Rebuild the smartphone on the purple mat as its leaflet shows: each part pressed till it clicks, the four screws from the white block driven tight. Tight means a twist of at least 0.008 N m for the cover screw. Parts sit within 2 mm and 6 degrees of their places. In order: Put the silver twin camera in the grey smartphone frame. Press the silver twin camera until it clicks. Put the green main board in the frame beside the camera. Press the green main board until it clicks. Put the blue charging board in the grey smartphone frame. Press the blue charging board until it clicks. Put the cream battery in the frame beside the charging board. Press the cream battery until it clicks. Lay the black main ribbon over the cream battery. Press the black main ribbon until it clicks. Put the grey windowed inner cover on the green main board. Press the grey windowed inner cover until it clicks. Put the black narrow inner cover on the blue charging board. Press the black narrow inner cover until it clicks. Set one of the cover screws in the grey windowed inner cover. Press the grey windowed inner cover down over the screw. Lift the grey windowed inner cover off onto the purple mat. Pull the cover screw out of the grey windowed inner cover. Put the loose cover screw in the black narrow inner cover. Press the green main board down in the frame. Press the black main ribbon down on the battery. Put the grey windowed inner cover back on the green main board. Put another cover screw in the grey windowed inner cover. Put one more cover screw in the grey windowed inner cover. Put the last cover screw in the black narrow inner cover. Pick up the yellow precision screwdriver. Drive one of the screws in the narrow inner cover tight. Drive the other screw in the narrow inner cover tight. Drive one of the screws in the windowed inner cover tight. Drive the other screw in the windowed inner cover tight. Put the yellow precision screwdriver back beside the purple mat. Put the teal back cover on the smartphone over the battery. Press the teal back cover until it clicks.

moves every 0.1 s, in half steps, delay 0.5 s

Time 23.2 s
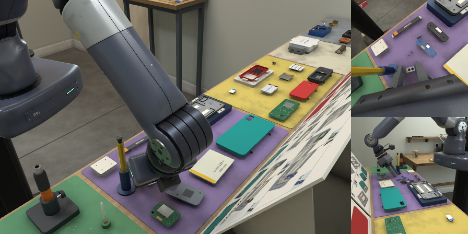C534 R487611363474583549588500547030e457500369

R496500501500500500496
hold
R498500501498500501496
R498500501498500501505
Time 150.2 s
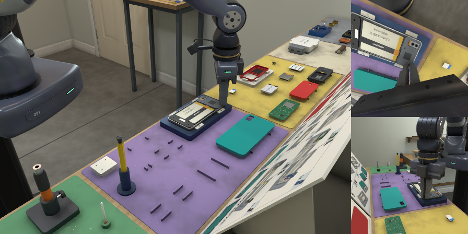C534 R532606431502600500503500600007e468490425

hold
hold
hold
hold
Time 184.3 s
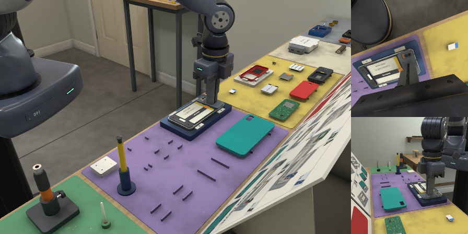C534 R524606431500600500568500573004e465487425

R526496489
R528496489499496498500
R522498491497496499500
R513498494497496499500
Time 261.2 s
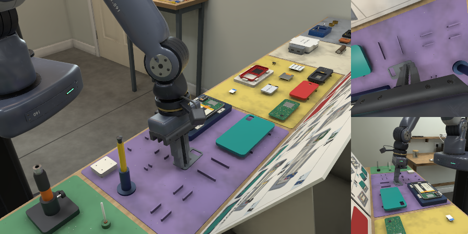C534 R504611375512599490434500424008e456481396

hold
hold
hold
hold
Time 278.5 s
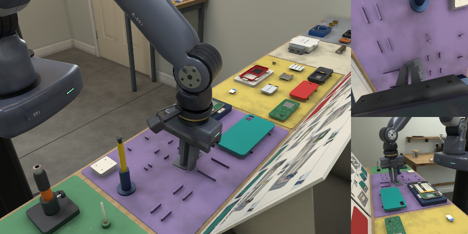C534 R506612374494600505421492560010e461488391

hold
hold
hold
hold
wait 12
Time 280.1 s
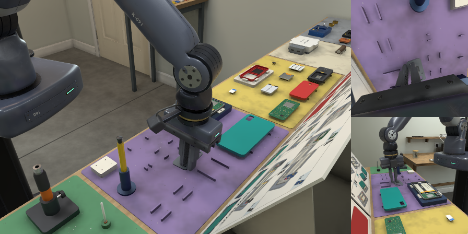C534 R507612374494600505420492560010e461488391

hold
hold
hold
hold
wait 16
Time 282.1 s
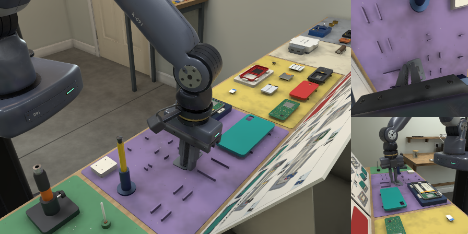C534 R507612374494600505420492560010e461488391

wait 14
R498498501
hold
hold
hold
hold
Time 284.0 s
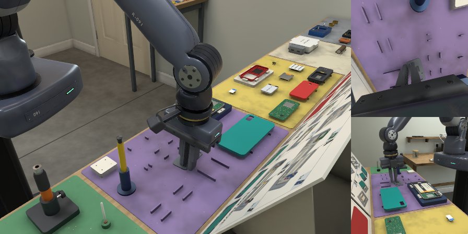C534 R507612374494600505420492560010e461488391

hold
hold
hold
hold
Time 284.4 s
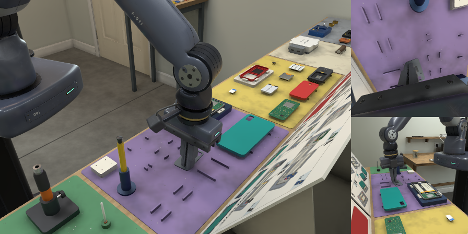C534 R507612374494600505420492560003e460487391

R498498501500500500511
hold
hold
hold
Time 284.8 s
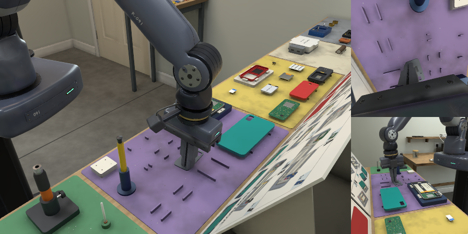C534 R507612374494600505420492560003e460487391

hold
R497500499
hold
R497498499499500496500
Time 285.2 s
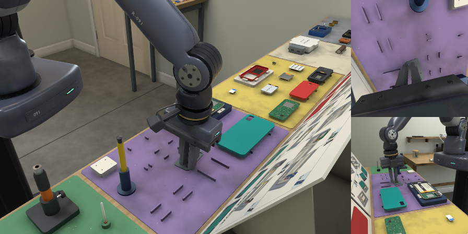C534 R506612374494600505420492560013e460487391

R496496501496498495496
R496496501496498493500
R495498504496498493500
R496498501497496492500
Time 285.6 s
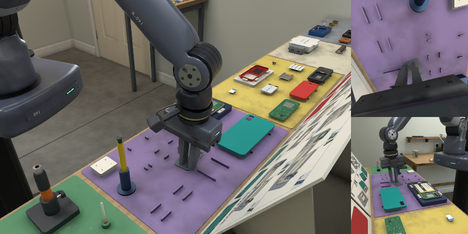C534 R506612374494600505420492560013e460487391

R496498501
R498498501499500498500
hold
hold
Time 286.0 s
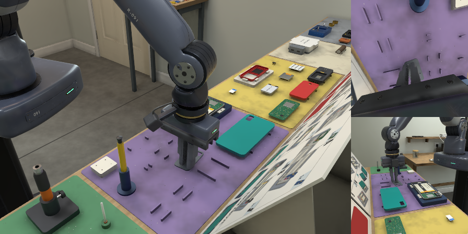C534 R506611374498600502420497559009e459486392

hold
hold
hold
hold
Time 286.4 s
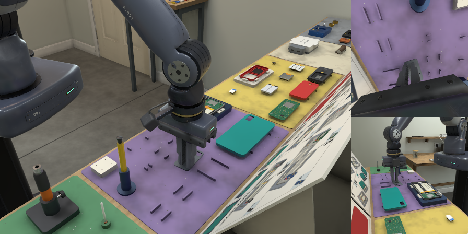C534 R506611375501600501419500559009e458485392

hold
hold
hold
hold
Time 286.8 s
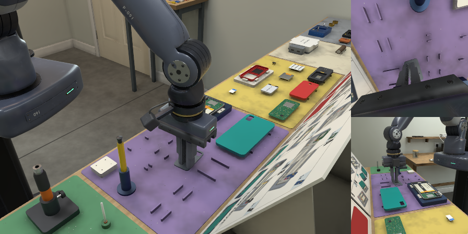C534 R506611375501600501419500558009e458484393

hold
hold
hold
R499498498499496498500
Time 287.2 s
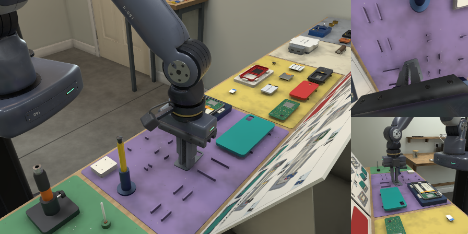C534 R506611375501600501419500558009e458485393

R503498495499494498500
R503500495
hold
hold
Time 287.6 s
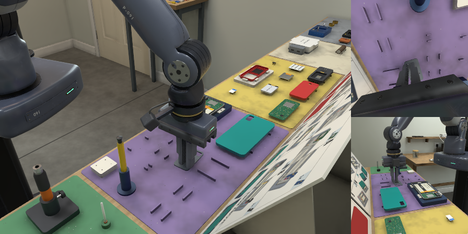C534 R506611375501600501419500558009e458485393

hold
hold
hold
R496498501
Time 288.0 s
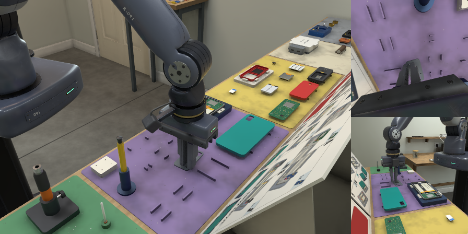C534 R507611374501600501417500556009e459485392

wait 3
R497502499
hold
R498502501
R498502501
hold
hold
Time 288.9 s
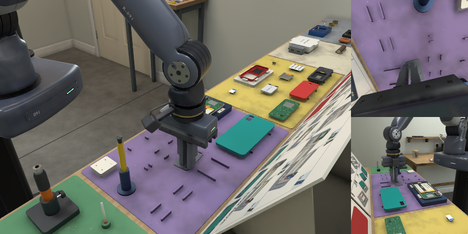C534 R506611374501600501417500556009e458485392

hold
hold
hold
R498502501500500500491
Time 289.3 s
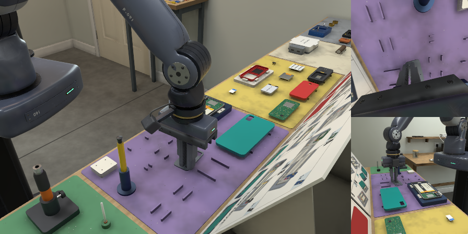C534 R506612374501600501417501556009e459485392

hold
hold
hold
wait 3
R498504501
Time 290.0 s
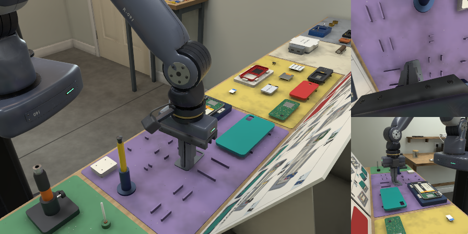C534 R506612374501600501417500556002e459485392

R498504501499500503500
hold
hold
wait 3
R498504501498500501500
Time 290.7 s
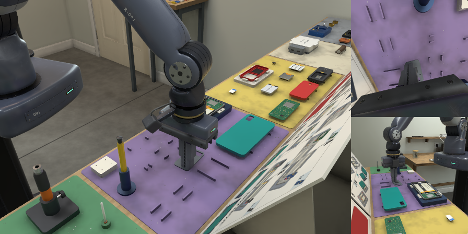C534 R506612374500600500417500556001e459485392

hold
hold
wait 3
R498504501498500501500
hold
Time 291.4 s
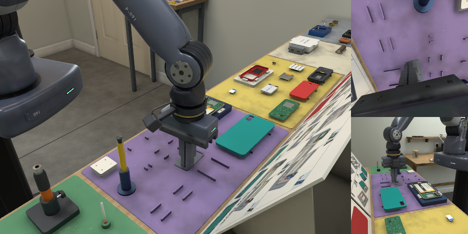C534 R506612374500600499417500556001e459485393

hold
hold
R498504501499500503500
hold
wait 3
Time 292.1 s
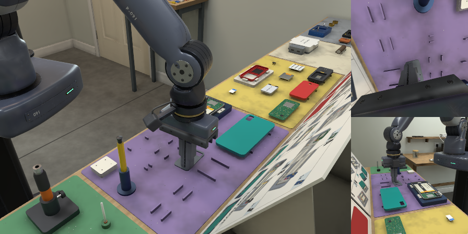C534 R506612374500600498417501556001e459485393

hold
R498504501498500501500
hold
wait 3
R498504501499500503500
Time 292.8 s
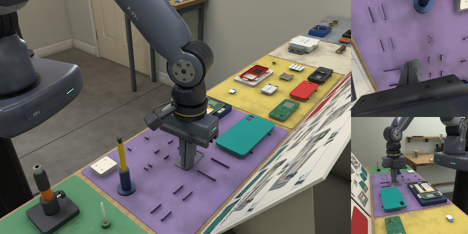C534 R506612374499600498417500556001e460485393

hold
hold
hold
hold
hold
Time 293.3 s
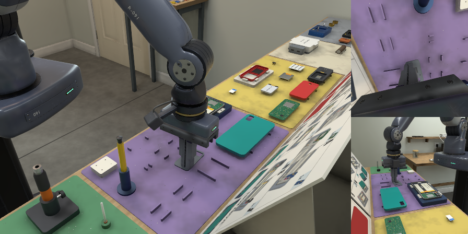C534 R506612374498600497417500556001e460485394

R498504501498500501500
hold
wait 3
R498504501498500501500
hold
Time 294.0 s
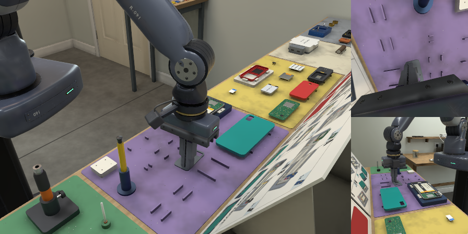C534 R506612374497600496417500556001e460486394

hold
hold
R498504501499500503500
hold
hold
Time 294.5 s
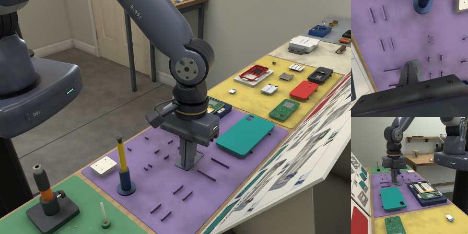C534 R506612374497600495417501556001e460486394

hold
hold
R498504501498500501500
hold
hold
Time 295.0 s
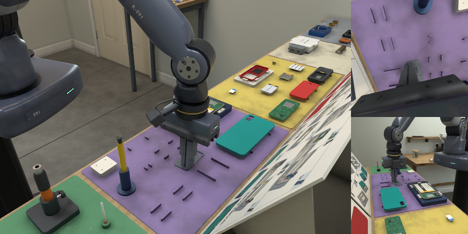C534 R506612374496600494417500556001e460486395

hold
hold
hold
R498504501499500503500
hold
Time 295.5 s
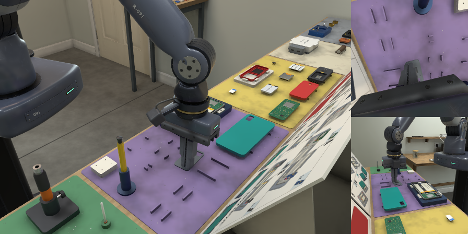C534 R506612374496600493417500556001e460486395

hold
hold
R498500501
hold
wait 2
